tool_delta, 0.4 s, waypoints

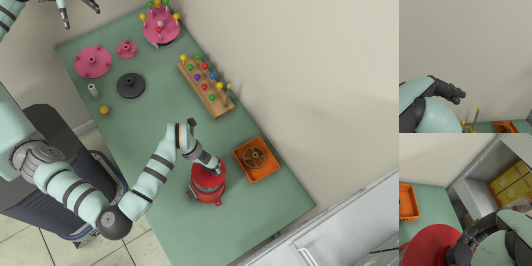R 27 1096 345, 0 100 0, 87 0 -49, 24, tips 11 21 104, 18 57 105, 3 59 105. L -345 812 709, 51 53 -68, -81 2 -59, 81, tips 13 10 103, 18 -89 104, 3 -89 105. Camera 1335, 0 92 39, 100 0 0

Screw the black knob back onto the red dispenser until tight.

R498501500500499507485t506528489i499485495m501492497 L501502500500500500500
